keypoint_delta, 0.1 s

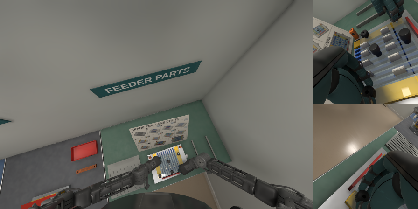R 200 930 -143, 1 100 -1, -84 0 -54, 16, tips 15 31 124, 24 63 125, 6 62 125, -10 42 57. L -7 931 -106, -1 100 1, -84 0 -54, 16, tips 15 -31 124, 24 -62 125, 6 -62 124, -10 -41 57. Base. Head 0 69. Camera 992, 0 93 36, 100 0 0

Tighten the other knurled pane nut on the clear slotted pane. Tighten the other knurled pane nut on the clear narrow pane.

R501499499488501486508500518t502515496i499493498m500493497r500501499 L500500500510500515491500484t500484495i499506498m500505498r500499499 B500500500 E500499
